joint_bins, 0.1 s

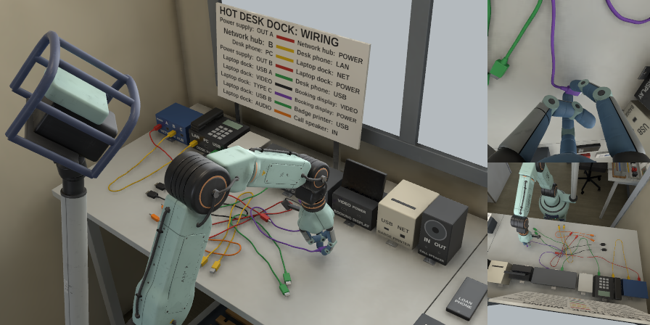R joints 7 7 100 -2 53 22, 487 -69 40, 9 -7 -99, 88 -46 11, 19, tips 0 28 102, 12 4 148, -12 5 148. Torso joints 41. Base. Camera -501 -759 1179, 59 56 -58, 65 -76 -7

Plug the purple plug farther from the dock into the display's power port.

129 131 124 130 126 112 8 128 128 128 128 128 128 128 128 128 128 128 128 128
